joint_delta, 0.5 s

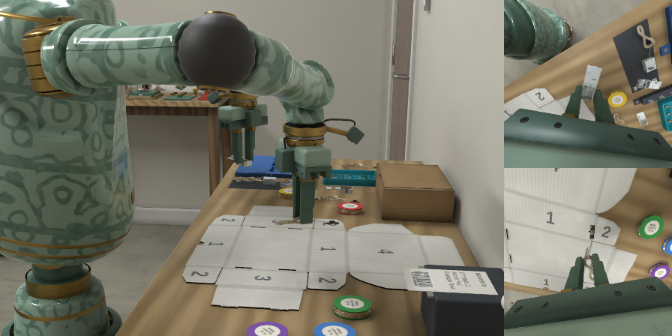R joints 107 52 -110 114 -117 90 23, 445 -240 923, 0 0 -100, 21 -98 0, 17. L joints 95 51 -97 125 114 -100 49, 400 197 923, 1 0 -100, 83 55 0, 22. Torso joints 303. Base. Camera 225 -1239 1252, 13 96 -24, 99 -13 0

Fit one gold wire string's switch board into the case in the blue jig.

R501498500501499501503483 L499502501500499501497492 B502511497
